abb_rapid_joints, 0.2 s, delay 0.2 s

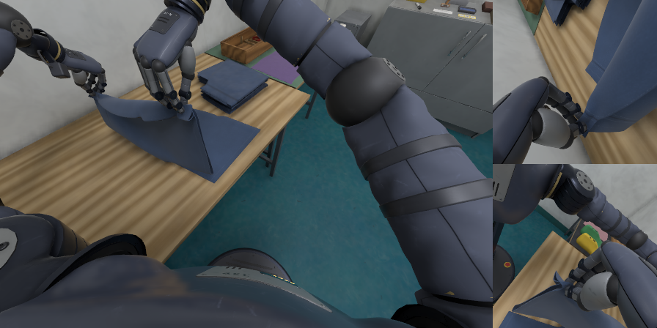R joints 97 -19 -62 52 127 -105 -71, 362 194 281, -14 6 -99, -92 37 15, 0, tips 15 39 124, 21 51 125, 3 48 126, -13 47 122, -28 49 109. L joints 76 84 -62 88 78 -72 -29, 509 592 161, -1 45 -90, -91 37 19, 0, tips 18 -38 124, 22 -54 125, 6 -52 126, -12 -47 122, -28 -49 109. Torso joints 589. Base. Head 12 56. Camera 120 15 488, 55 12 -83, 21 -98 0
T_ROB_R: MoveAbsJ [96.8,-18.6,-62.0,52.3,126.7,-105.2,-70.7], vmax, fine, tool0;
T_ROB_R: g_MoveTo 0.0;
T_ROB_R: Set_thumb [14.5,38.6,124.3];
T_ROB_R: Set_index [20.6,51.5,125.5];
T_ROB_R: Set_middle [3.3,48.4,125.8];
T_ROB_R: Set_ring [-12.7,46.9,121.9];
T_ROB_R: Set_little [-27.7,49.3,109.3];
T_ROB_L: MoveAbsJ [75.9,84.3,-61.5,88.0,78.2,-72.0,-28.9], vmax, fine, tool0;
T_ROB_L: g_MoveTo 0.1;
T_ROB_L: Set_thumb [17.6,-37.8,124.0];
T_ROB_L: Set_index [21.6,-54.0,125.3];
T_ROB_L: Set_middle [6.0,-51.8,126.3];
T_ROB_L: Set_ring [-12.4,-47.5,121.9];
T_ROB_L: Set_little [-27.6,-48.9,109.2];
Set_torso [588.5];
Set_base [0.0,0.0,0.0];
Set_head [12.0,56.1];

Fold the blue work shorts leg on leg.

T_ROB_R: MoveAbsJ [96.5,-17.4,-62.5,56.1,127.5,-103.5,-68.4], vmax, fine, tool0;
T_ROB_R: Set_thumb [20.7,77.2,103.1];
T_ROB_R: Set_index [19.4,30.4,115.1];
T_ROB_R: Set_middle [5.2,36.9,119.4];
T_ROB_R: Set_ring [-12.7,46.8,121.9];
T_ROB_R: Set_little [-27.5,49.6,109.3];
T_ROB_L: MoveAbsJ [75.5,86.0,-61.5,89.9,78.8,-71.8,-28.4], vmax, fine, tool0;
T_ROB_L: g_MoveTo 0.0;
T_ROB_L: Set_thumb [20.6,-75.0,103.8];
T_ROB_L: Set_index [19.2,-32.9,115.0];
T_ROB_L: Set_middle [5.0,-38.8,119.5];
T_ROB_L: Set_ring [-12.4,-48.2,121.9];
T_ROB_L: Set_little [-27.0,-49.7,109.1];
Set_base [9.9,0.1,1.0];
